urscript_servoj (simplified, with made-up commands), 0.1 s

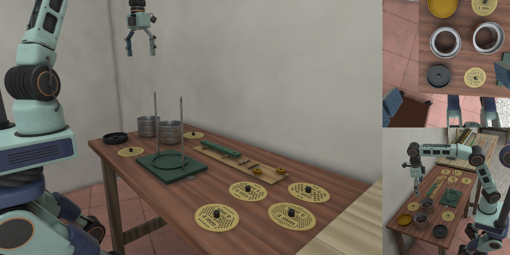R joints -37 21 -19 70 7 91 1, 490 205 396, -1 0 -100, 32 -95 0, 138. Torso joints 320. Base. Camera -38 -861 373, 59 76 -27, 79 -61 -2
servoj([-0.6446, 0.3616, -0.3296, 1.2195, 0.1178, 1.5835, 0.0141])
rq_move(0)
set_torso([0.320])
set_base([0.000, 0.000, 0.0000])

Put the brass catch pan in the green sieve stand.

servoj([-0.6109, 0.4414, -0.3065, 1.2354, 0.1243, 1.4799, -0.0877])
set_base([0.000, 0.000, 0.0001])
